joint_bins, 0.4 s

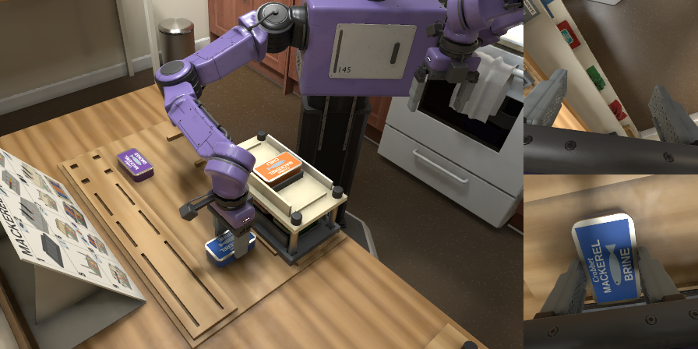R joints 63 57 118 88 -66 -116 -63, 549 -352 45, 0 0 -100, -79 -61 0, 58. L joints 142 40 69 123 100 100 -138, 346 96 258, 0 0 -100, 0 100 0, 94. Torso joints 750. Base. Camera 1132 -341 757, -74 6 -67, 4 100 4

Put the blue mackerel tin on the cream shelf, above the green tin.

170 127 124 127 181 74 165 143 128 128 128 128 128 128 128 255 128 128 128 128
